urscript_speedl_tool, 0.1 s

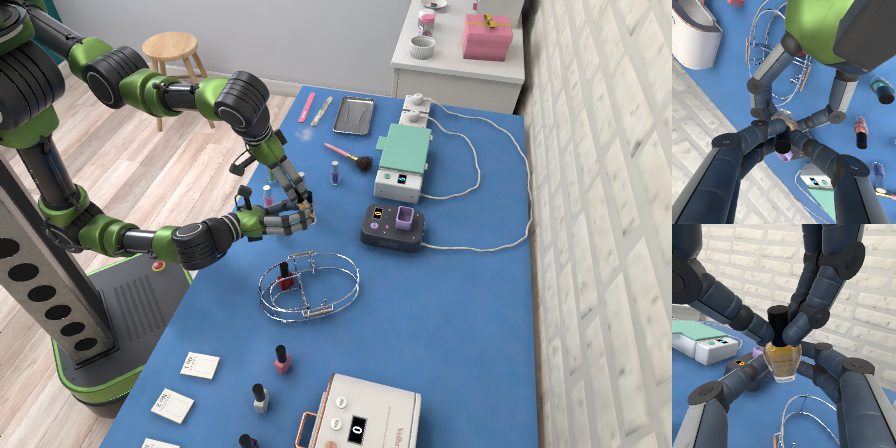R -63 696 661, 99 -10 14, 9 -35 -93, 26, tips 0 -23 145, 12 21 147, -12 19 146. L -82 655 674, 47 84 -26, -38 46 80, 5, tips 0 14 144, 12 -6 146, -12 -10 146. Camera 1609, 0 74 67, 100 0 0

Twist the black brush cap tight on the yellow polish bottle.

speedl(in_tool([0.000, 0.000, 0.000, 0.00, 0.00, 0.00]), a=5) # right
rq_move(233) # right
set_thumb([0.000, 0.000, 0.000]) # right
set_index([0.000, 0.000, 0.000]) # right
set_middle([0.000, 0.000, 0.000]) # right
speedl(in_tool([0.005, 0.000, 0.000, 0.01, 0.06, 1.92]), a=5) # left
rq_move(255) # left
set_thumb([0.000, 0.000, 0.000]) # left
set_index([0.000, 0.000, 0.000]) # left
set_middle([0.000, 0.000, 0.000]) # left
